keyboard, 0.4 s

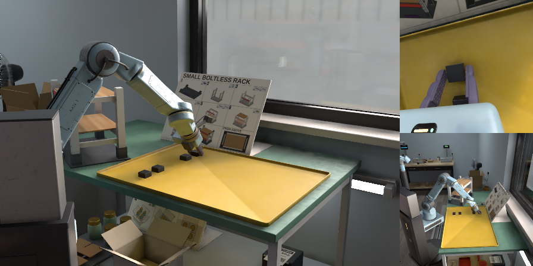R 0 473 1506, 33 82 47, 81 0 -58, 38. Base. Camera 492, 0 26 97, 100 0 0

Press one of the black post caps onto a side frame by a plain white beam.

> x17
